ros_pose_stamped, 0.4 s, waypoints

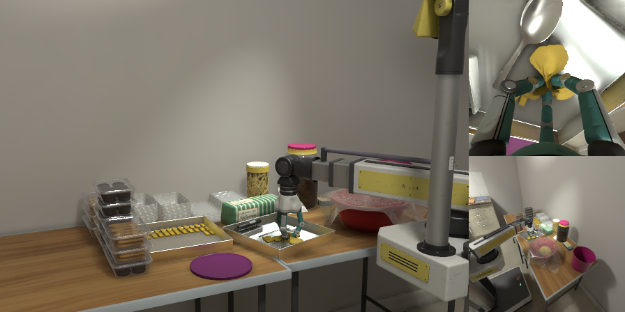R 527 252 17, 0 0 -100, -98 -21 0, 12, tips 0 -13 146, 14 8 145, -11 7 145. Camera -907 1098 614, 90 -40 -19, -41 -91 -1
pose: {position: {x: 0.5271, y: 0.2524, z: 0.0166}, orientation: {x: -0.778, y: 0.629, z: -0.001, w: 0.001}}
gripper: {position: 0.0122}
thumb: {thumb_x: 0.0000, thumb_y: -0.0133, thumb_z: 0.1458}
index: {index_x: 0.0136, index_y: 0.0079, index_z: 0.1448}
middle: {middle_x: -0.0115, middle_y: 0.0067, middle_z: 0.1445}

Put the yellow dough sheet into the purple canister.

pose: {position: {x: 0.5269, y: 0.2521, z: 0.0477}, orientation: {x: -0.777, y: 0.629, z: -0.001, w: 0.001}}
gripper: {position: 0.0103}
thumb: {thumb_x: 0.0000, thumb_y: -0.0120, thumb_z: 0.1453}
index: {index_x: 0.0126, index_y: 0.0078, index_z: 0.1447}
middle: {middle_x: -0.0112, middle_y: 0.0059, middle_z: 0.1445}
